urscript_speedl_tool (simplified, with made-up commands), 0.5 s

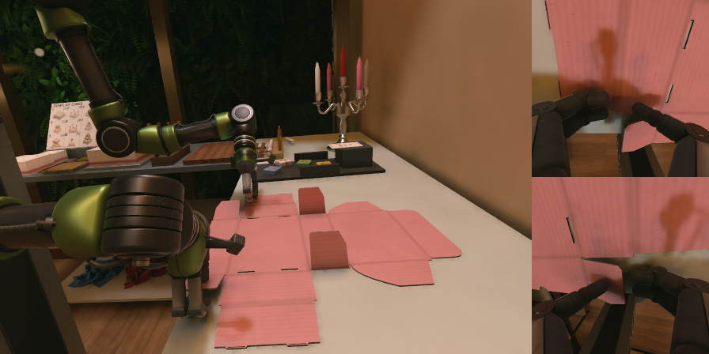R -131 318 389, 0 97 25, -2 25 -97, 28, tips 0 -23 129, 12 22 131, -12 22 130. L -68 311 754, 3 99 -11, -2 -11 -99, 28, tips 0 23 129, 12 -22 130, -12 -22 130. Base. Camera 331, -3 31 95, 100 8 0

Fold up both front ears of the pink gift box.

right: speedl(in_tool([-0.001, -0.038, -0.009, 0.12, 0.01, 0.00]), a=5)
right: rq_move(197)
right: set_thumb([0.000, 0.000, 0.000])
right: set_index([0.000, 0.000, 0.000])
right: set_middle([0.000, 0.000, 0.000])
left: speedl(in_tool([0.006, -0.006, 0.025, 0.00, 0.00, 0.00]), a=5)
left: rq_move(197)
left: set_thumb([0.000, 0.000, 0.000])
left: set_index([0.000, 0.000, 0.000])
left: set_middle([0.000, 0.000, 0.000])
set_base([0.000, 0.000, 0.000])
